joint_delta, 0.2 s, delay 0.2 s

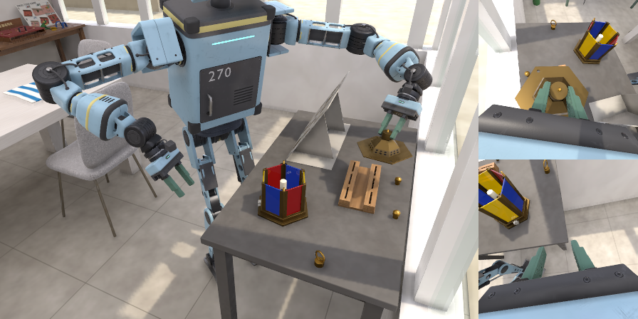R joints 36 89 -50 127 -113 34 8, 382 -346 174, 47 35 -81, 59 -81 -1, 50. L joints 94 52 -93 66 -49 65 -79, 573 312 232, 12 -66 -74, -98 -18 0, 31. Torso joints 497. Base. Camera 1179 -611 806, -72 42 -55, 52 85 -4

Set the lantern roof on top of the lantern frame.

R498498498498500499499500 L517478468643449392635489 T501 B500500500
